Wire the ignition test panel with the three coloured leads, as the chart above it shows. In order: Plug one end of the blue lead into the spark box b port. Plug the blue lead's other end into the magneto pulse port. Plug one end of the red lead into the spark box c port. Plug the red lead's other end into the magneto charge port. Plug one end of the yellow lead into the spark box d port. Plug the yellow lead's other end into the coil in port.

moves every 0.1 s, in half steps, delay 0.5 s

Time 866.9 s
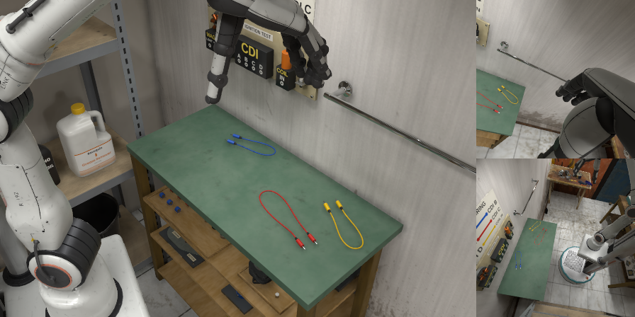C539 R507597423499600500591501542137t521485675i530648677m506649678r482650673l460647646e401598413

hold
Ri499500500m500497500
Ri497500500m500473498r500485502l500497502
Ri494500500m501438479r501441491l502469509
Ri493500499m502424446r502417458l509424494
Rm503446439r503430425l510414454
Rm502478458r502469435l506446436
Rl501487452
R500500500m500498491r501500491l499502479
Rm500499493r501500497l501500495
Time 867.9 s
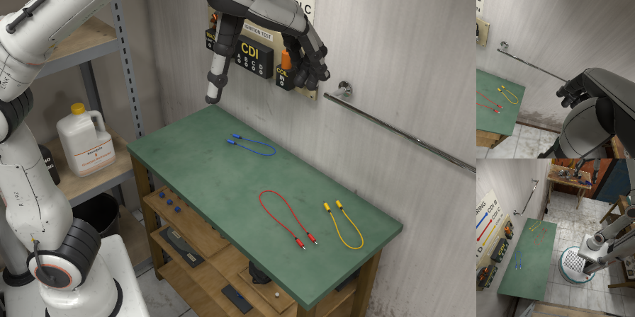C539 R507597423499600500591501542118t521485675i525648677m506600666r483607670l462626654e401598413

Rm500500495l501500497 B501503500
Rl501500497 B503512500
B506525500
Rl501501498 B509537500
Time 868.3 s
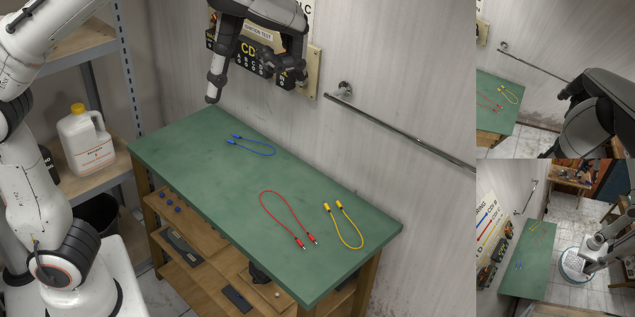C539 R507597423500600500591501542097t521484675i522643678m509562612r485557596l469555591e400598413

B512546500
B513554500
B515560500
B515562500
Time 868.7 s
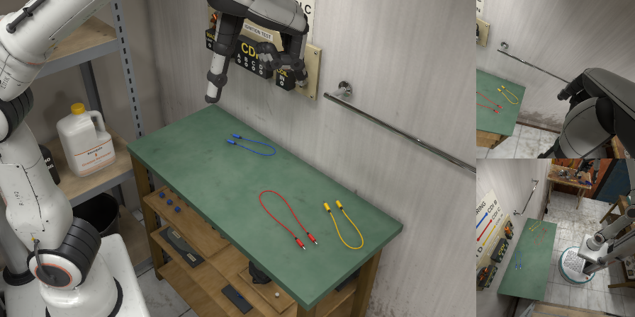C539 R507597425499600500591501542097t521484675i522643678m509562605r486557594l469555586e400598418

B516563500
B515561499
B514557499
B512549500
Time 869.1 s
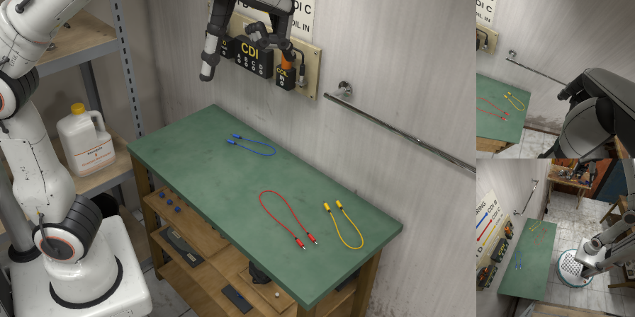C539 R503597447499600500591501542097t521484675i522643678m509562605r486557594l470556584e395598441

B510540500
B507531500
B504519500
hold
